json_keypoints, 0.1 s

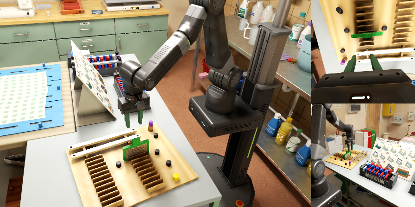R 542 138 974, 0 -1 -100, 99 15 0, 42. Base. Camera 730 931 1630, -27 -78 -57, -95 31 3
{"arm": {"points": [542.0, 138.8, 1094.1, 511.2, 133.3, 974.1, 572.6, 142.8, 974.0]}, "base": [0.0, 0.0, 0.000]}

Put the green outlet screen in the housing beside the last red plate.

{"arm": {"points": [548.2, 184.9, 1090.2, 517.1, 180.2, 970.2, 579.1, 189.7, 970.2]}, "base": [0.1, -0.1, 0.000]}
